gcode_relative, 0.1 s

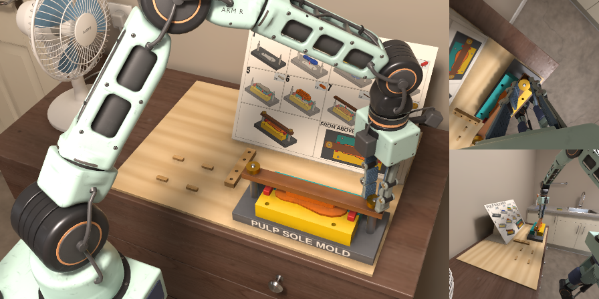R 407 -386 139, 1 0 -100, -63 -77 0, 27. Base. Camera -317 -475 896, 65 36 -67, 42 -90 -8

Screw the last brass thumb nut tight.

G91 G1 X0.0 Y0.0 Z0.0 A0.0 B0.1 C-10.9 S19.2
